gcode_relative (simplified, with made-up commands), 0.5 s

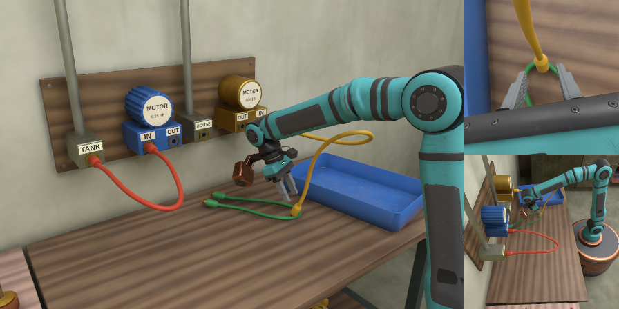R 623 -57 823, -42 -18 -89, -30 95 -6, 46. Camera -101 778 1392, 72 -59 -37, -64 -77 -1

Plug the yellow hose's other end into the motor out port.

G91 G1 X-20.5 Y-8.6 Z-31.3 A-1.7 B-1.0 C-2.3 S45.5
